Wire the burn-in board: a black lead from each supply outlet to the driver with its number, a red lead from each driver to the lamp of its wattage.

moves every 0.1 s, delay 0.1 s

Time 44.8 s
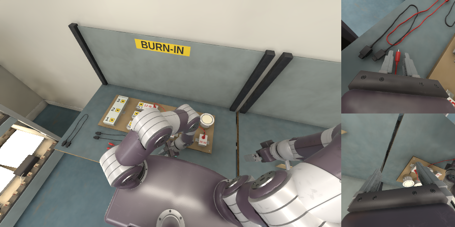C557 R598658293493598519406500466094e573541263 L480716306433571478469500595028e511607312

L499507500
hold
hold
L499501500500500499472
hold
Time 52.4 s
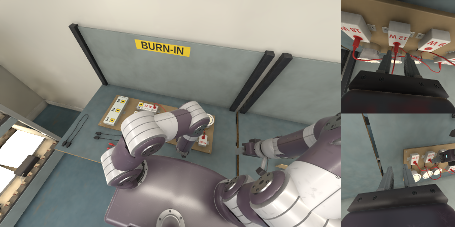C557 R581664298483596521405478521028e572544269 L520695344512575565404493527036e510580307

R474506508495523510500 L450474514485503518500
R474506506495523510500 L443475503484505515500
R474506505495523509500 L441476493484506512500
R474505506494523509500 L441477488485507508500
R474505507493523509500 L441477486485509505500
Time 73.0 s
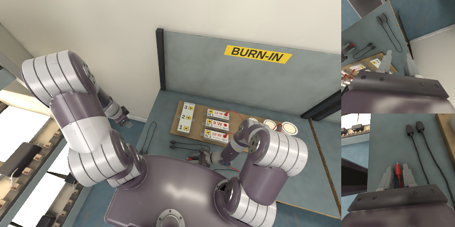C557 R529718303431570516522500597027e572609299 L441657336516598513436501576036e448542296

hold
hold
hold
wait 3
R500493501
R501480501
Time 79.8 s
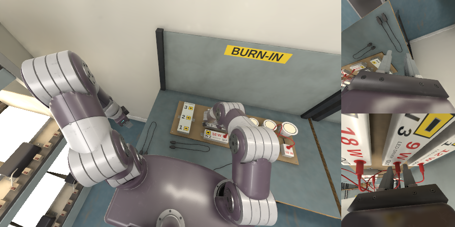C557 R592701359568571518474500597028e551600314 L441657335516598513436501576036e447541295

R460476484496505515500
R448483480495506522500
R440494477494507525500
R437501476495507526500
R434503476496508526500
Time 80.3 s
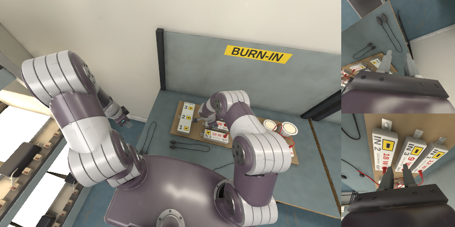C557 R564695349537593506485499599028e545581311 L441657335516598513436501576036e448541296

R434502476496508526500
R433501476496507527500
R435502477497506527500
R439503479499507526500
R443506482500507524500
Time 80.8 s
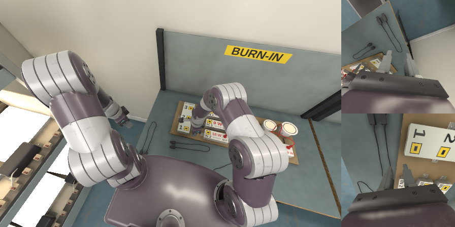C557 R528696337492600500498500600028e538575310 L441657335516598513436501576036e448541296

R446513484501506524500
R453519486501505523500
R470523491501504517500
R486523496501503510500
R496513499
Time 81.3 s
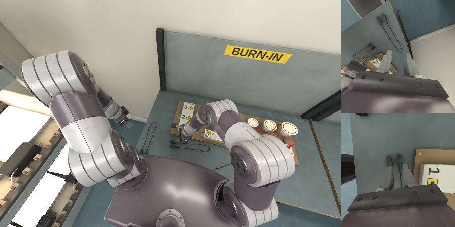C557 R508707331462593502507500600028e537589304 L441657336516598513436501576036e448541296

hold
R501500499
hold
R500501499500500502496
R497504499501501508500
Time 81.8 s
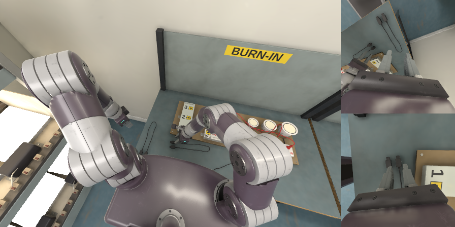C557 R508708331460592503507500600028e537591303 L441657336516598513436501576036e448541296

R494507500501502513500
R494508501501502515500
R495508500502502516500
R495509500502502516500
R496509501502502514500
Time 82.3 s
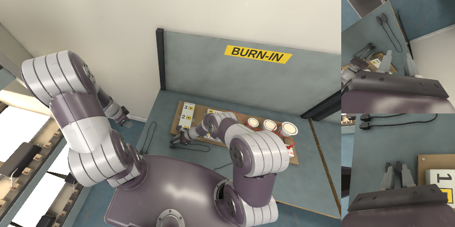C557 R505713331439579506510501599024e543601302 L441657335516598513436501576036e448541296

R498511500502501510500
R499512499501501506500
R500509499e503515496 Le500500501
R500506499
hold
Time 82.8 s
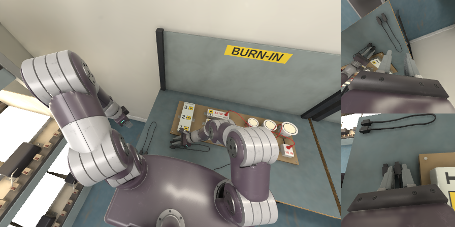C557 R504718332430571508512500599023e547613302 L441657335516598513436501576036e448541296

hold
R500501499500500500500
hold
R500501499500500500476
hold
hold
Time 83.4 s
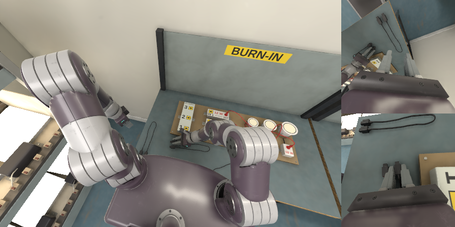C557 R504718332429570509512500599018e547613302 L441657336516598513436501576036e447541296

hold
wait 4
R501497498
R501484499
R503471501499499496500
R507469501498498487500 Le502502497
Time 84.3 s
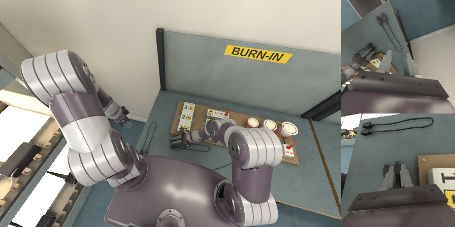C557 R504714332430571509512500599018e547611301 L441657335516598513436501576036e448541296

R511472503497497480500
R515473505497496476500
R519474508498495474500
R523475512499493474500
R527477515499491475500
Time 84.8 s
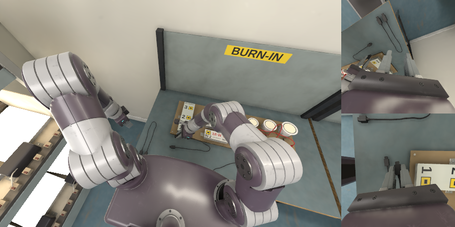C557 R513698336467594501504500600018e539582304 L441657336516598513436501576036e448542295

R531480518500490475500
R534484520501489475500
R535487522503488476500
R536490524504487477500
R537492526505486477500
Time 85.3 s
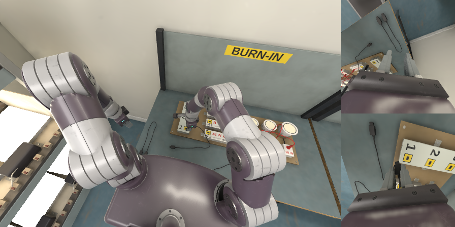C557 R531690348509600501482501598018e535574310 L441657335516598513436501576036e448542295

R537493527507484478500
R535494528508483480500
R535496528508482482500
R535497528509481484500
R534496529509479486500
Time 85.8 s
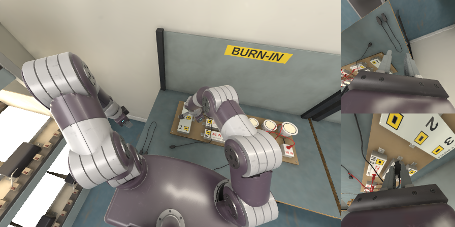C557 R550688363539590521452500588018e536580311 L441657335516598513436501576036e448542295

R533496530509478487500
R532496530510478489500
R530496529510477491500
R529498528509476493500
R527501528508475495500
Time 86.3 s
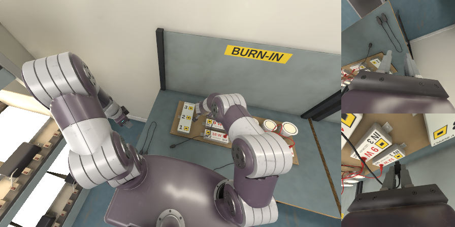C557 R567687379539576552420500560018e546587308 L441657335516598513436501576036e448542295

R523506525507475497500
R516514518505476498500
R510520510503480499500
R506523504501488500500
R503521500
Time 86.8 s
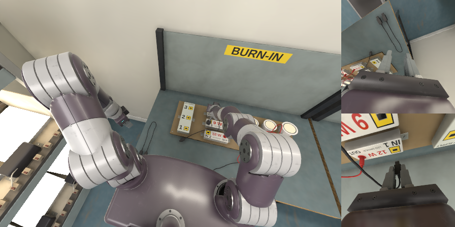C557 R574696388519571568404500527018e557605301 L441657335516598513436501576036e448542295

R500511499501499500500
R500503499
hold
hold
R500503498
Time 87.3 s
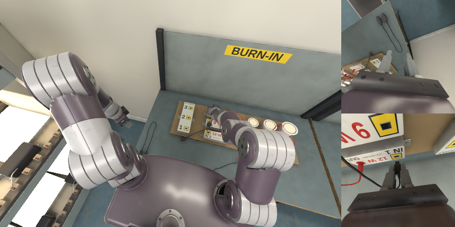C557 R575699388518571568404500526018e557609300 L441657335516598513436501576036e448542295

R499507497
R499507498
R500507499
R500507499
R500507498
